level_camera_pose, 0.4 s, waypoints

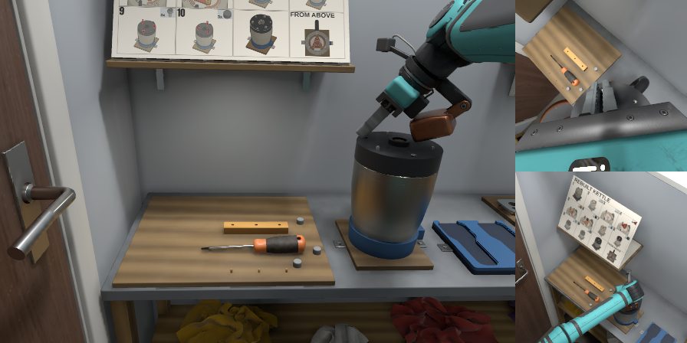R 213 209 682, -48 82 31, 52 -1 85, 8. Base. Camera 451, 1 41 91, 100 -3 0
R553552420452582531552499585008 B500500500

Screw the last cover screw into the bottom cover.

R553552420480582554593500536000
